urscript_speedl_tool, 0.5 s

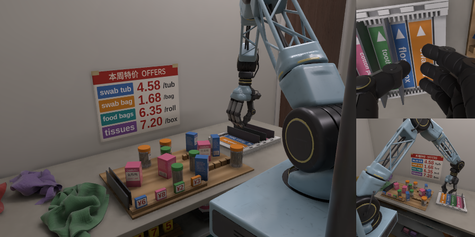R 290 375 1205, -8 100 -5, -91 -9 -41, 14, tips 0 -20 176, 30 18 178, 0 18 178, -30 18 178. Camera 499, -1 28 96, 100 4 0

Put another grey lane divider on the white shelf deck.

speedl(in_tool([0.027, 0.253, -0.003, 0.06, -0.03, 1.19]), a=5)
rq_move(231)
set_thumb([0.000, 0.000, 0.000])
set_index([0.000, 0.000, 0.000])
set_middle([0.000, 0.000, 0.000])
set_ring([0.000, 0.000, 0.000])
